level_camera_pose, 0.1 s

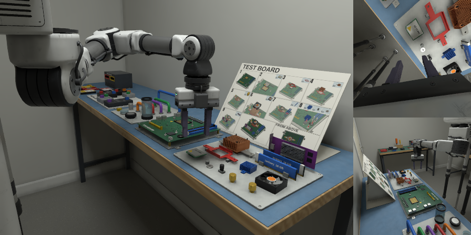R 56 245 675, 0 100 -1, 97 0 22, 52. Base. Camera 353, 0 29 96, 100 -1 0
R514561419500600499597500522052 B500500500

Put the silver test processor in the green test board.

R515568426500600500593500537052
